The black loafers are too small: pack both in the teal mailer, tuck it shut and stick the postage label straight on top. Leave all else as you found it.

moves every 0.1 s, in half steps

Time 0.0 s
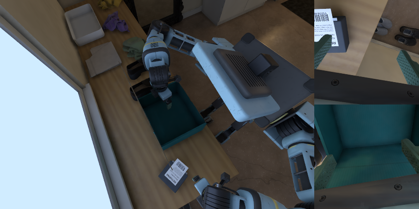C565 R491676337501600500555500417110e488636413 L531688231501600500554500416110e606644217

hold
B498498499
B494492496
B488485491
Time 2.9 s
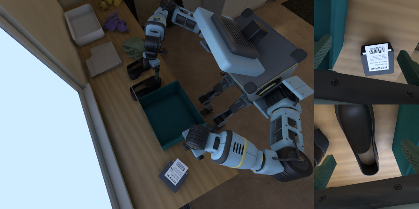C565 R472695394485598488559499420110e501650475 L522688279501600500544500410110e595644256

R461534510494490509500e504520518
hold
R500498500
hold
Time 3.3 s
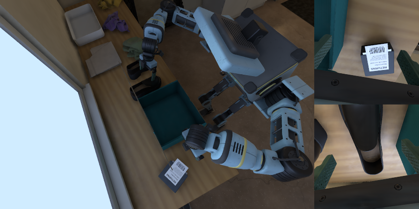C565 R465701395480597483564500423110e501653478 L522688279501600500544500410110e595644256

R498504498
R485532489
R473562479
R470574476
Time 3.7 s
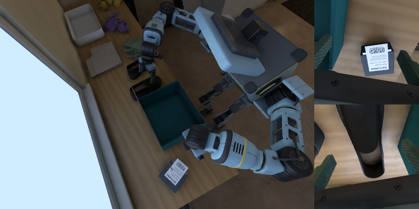C565 R463706394480597483564500423110e499655475 L522688279501600500544500410110e595644256

R473572477
R477570480
R483570485e491518475
R485568487e492520481
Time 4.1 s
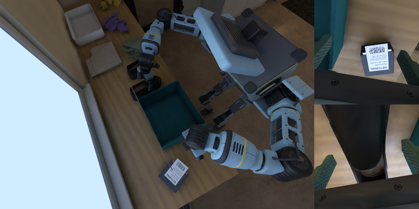C565 R458722389480597483564500423110e496661469 L522688279501600500544500410110e595644256

R487562488e490526480
R491538494
hold
R500496500
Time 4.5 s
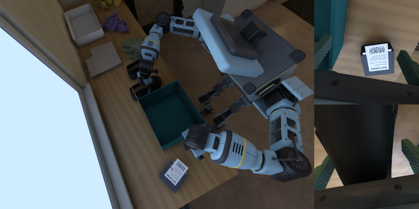C565 R455732387480597483564500423110e495664467 L522688279501600500544500410110e595645256

R502500500500500500460
R500500500502500500460
R500500500502500500460
R500500500500500500460
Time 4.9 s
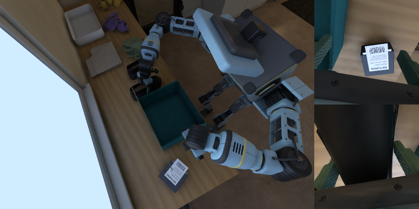C565 R455732388480597484564501423082e495664467 L522688279501600500544500410110e595645256

R502500498498500500460
R502500500500500500490
R502500500500500500490
R502500500500500498490
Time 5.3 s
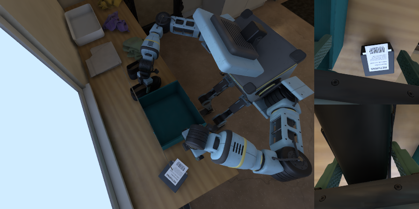C565 R456732387480597484564501423074e495664467 L522688279501600500544500410110e595645256

R500500500500500498490
R500500500500500500490
hold
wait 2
R511468504 L489504506520484516500
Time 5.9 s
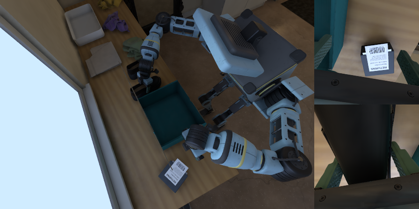C565 R456732387480597484564501423073e495664467 L522688279501600500544500410110e595645256

R524436509 L478506513539466531500
R535418513 L476506511546460535500e558538465
R542416516498504500500 L474502512547460537500e563536468
R539416510498510500500 L474500514547462539500
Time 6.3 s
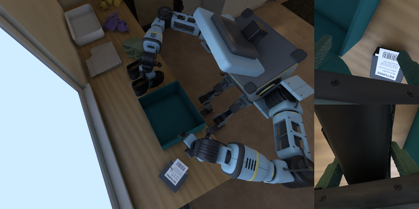C565 R463717390480597483563500423073e498658472 L516689281472592527561539431110e606652249

R531414502500514500500 L476500511547464539500
R524406487500518500500 L477496507547466539500
R517404476500522500500 L479492507550468541500
R519416463500522500500e497450458 L480490504548468543500
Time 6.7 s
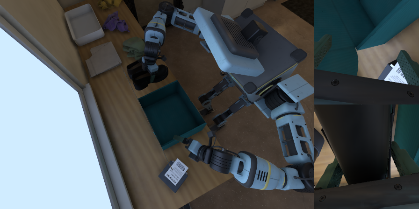C565 R468701389478597486554500416073e499650471 L512689283443570543560571464110e621663244

R524434450500516500500e495452448 L482486502546468543500
R534456429500510500500e492460434 L486482501548470545500
R539476416 L490480500546472543500
R536492427500502500500 L493484497536478535500
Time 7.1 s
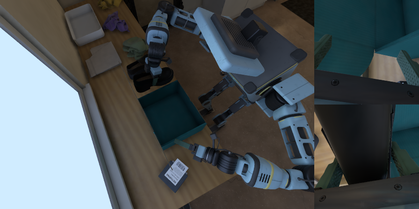C565 R474689376477597489545500410073e497642457 L508686284416530544536593505110e632672244

R527496443 L497482497526484527500
R523498452 L498486498521488524500
R523496454 L500486498519488523500
R523496452 L501488496519488521500
